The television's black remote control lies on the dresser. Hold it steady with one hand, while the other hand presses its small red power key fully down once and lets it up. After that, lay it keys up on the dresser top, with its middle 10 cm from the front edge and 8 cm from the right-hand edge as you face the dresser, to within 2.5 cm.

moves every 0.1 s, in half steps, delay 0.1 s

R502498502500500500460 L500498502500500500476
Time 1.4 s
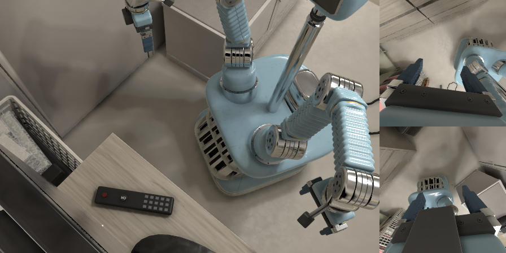C566 R468721424500600500464500593094e531699456 L583722290500600500464500593094e599697361

R503496495498496502460 L482486504499502504500
R503492487495490505460 L454470506499506513500
R505490474490482508460 L424456509499510521500
R506488464484474512460 L404452511497514525500
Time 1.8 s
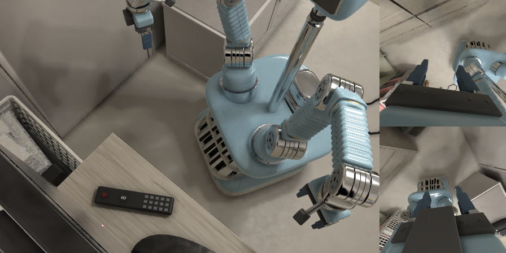C566 R468720421497600497458501591050e532699457 L574717291493600499468498595070e599697358

R507486457483470514460 L394456511496514528500
R508484455481468515465 L390458510496514528500
R508484455481468515500 L387462509498514527500
R508484455481468515500 L385466507498516527500e483504463
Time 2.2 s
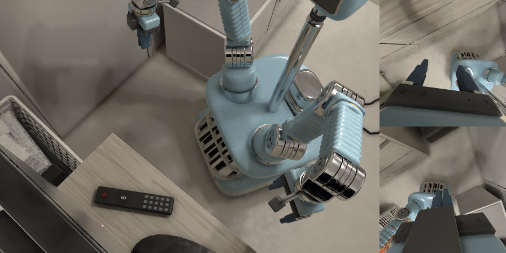C566 R470718412489598483439507579000e534699461 L552709293475597499478496597070e598698351

R508482455483470514500 L383470508496516530500
R509482457483470514500 L385472507496514530500
R510482455481468515500 L383474508496514530500
R510484455481468515500 L382478506498514529500
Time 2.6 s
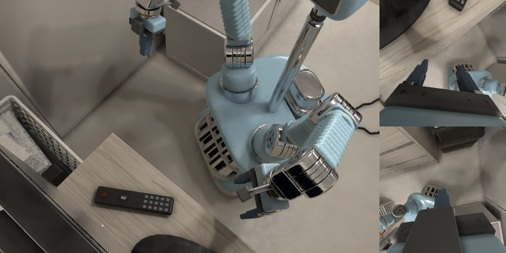C566 R471715403485594468423509563000e535699464 L529704294458591500489495599070e595699343

R510482455481468515500 L382480506498514529500
R510482455481468515500 L382482504496514530500
R511482457481470515500 L380484504496514530500
R511482457481470515500 L380488504496514530500
